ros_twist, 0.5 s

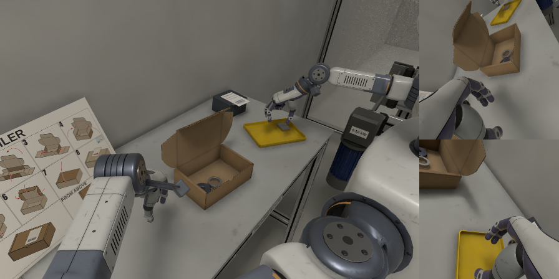R 553 -366 109, -1 0 -100, 79 62 -1, 53, tips 15 13 124, 23 81 125, 6 81 125, -10 41 66, -21 39 60. L 448 262 137, 1 0 -100, -60 80 0, 44, tips 15 -17 124, 24 -76 125, 7 -76 125, -10 -40 66, -22 -40 59. Base. Camera 32 507 675, 59 -57 -57, -66 -75 7

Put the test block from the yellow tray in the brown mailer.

right_twist: {linear: {x: 0.067, y: -0.192, z: -0.005}, angular: {x: 0.00, y: -0.01, z: 0.82}}
right_gripper: {position: 0.053}
right_thumb: {thumb_x: 0.000, thumb_y: 0.000, thumb_z: 0.000}
right_index: {index_x: 0.000, index_y: 0.000, index_z: 0.000}
right_middle: {middle_x: 0.000, middle_y: 0.000, middle_z: 0.000}
right_ring: {ring_x: 0.000, ring_y: 0.000, ring_z: 0.000}
right_little: {little_x: 0.000, little_y: 0.000, little_z: 0.000}
left_twist: {linear: {x: 0.000, y: 0.000, z: 0.000}, angular: {x: 0.00, y: 0.00, z: 0.00}}
left_gripper: {position: 0.044}
left_thumb: {thumb_x: 0.000, thumb_y: 0.000, thumb_z: 0.000}
left_index: {index_x: 0.000, index_y: 0.000, index_z: 0.000}
left_middle: {middle_x: 0.000, middle_y: 0.000, middle_z: 0.000}
left_ring: {ring_x: 0.000, ring_y: 0.000, ring_z: 0.000}
left_little: {little_x: 0.000, little_y: 0.000, little_z: 0.000}
cmd_vel: {linear: {x: 0.000, y: 0.000}, angular: {z: 0.000}}
